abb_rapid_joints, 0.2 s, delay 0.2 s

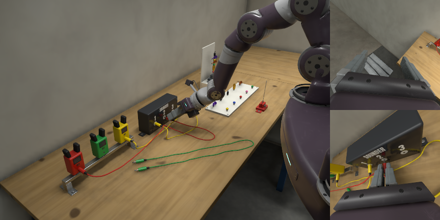R joints 27 23 85 53 -36 -34 -135, 519 -340 53, 77 -2 -64, -35 -85 -39, 10. L joints 73 -9 57 123 -63 -53 -171, 301 421 232, 82 21 -53, 25 -97 0, 94. Torso joints 770. Base. Camera 288 582 622, 24 -84 -49, -97 -26 -2
T_ROB_R: MoveAbsJ [27.1,23.1,84.7,53.5,-36.4,-34.0,-135.1], vmax, fine, tool0;
T_ROB_R: g_MoveTo 10.4;
T_ROB_L: MoveAbsJ [72.7,-8.6,57.1,122.6,-63.5,-53.5,-170.6], vmax, fine, tool0;
T_ROB_L: g_MoveTo 94.0;
Set_torso [770.1];
Set_base [0.0,0.0,0.0];

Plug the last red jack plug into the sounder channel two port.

T_ROB_R: MoveAbsJ [27.0,24.0,83.9,52.8,-36.7,-33.6,-134.7], vmax, fine, tool0;
T_ROB_R: g_MoveTo 0.4;
T_ROB_L: MoveAbsJ [72.7,-8.6,57.1,122.6,-63.4,-53.5,-170.7], vmax, fine, tool0;
Set_base [0.2,0.0,0.0];
